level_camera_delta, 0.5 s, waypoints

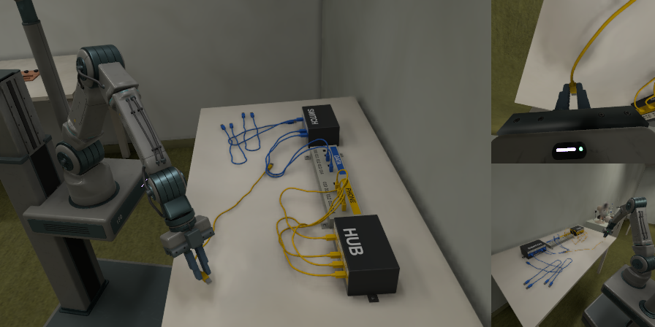R -163 739 698, 25 92 -31, 78 0 63, 13. Base. Camera 816, -4 54 84, 100 8 0

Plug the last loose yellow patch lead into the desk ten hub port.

R672467549500430501487 B500500500
